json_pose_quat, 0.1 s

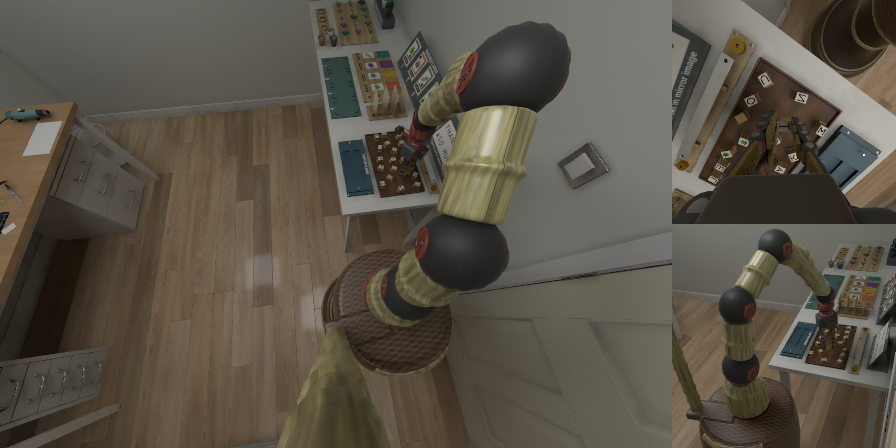R 491 -234 86, 0 -3 -100, -49 87 -3, 21. Base. Camera 31 174 869, 36 -9 -93, -25 -97 0
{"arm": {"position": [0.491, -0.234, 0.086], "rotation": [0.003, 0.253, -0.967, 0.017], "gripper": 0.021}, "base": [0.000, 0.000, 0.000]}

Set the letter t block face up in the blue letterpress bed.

{"arm": {"position": [0.498, -0.212, 0.090], "rotation": [0.013, 0.402, -0.915, 0.024], "gripper": 0.014}}
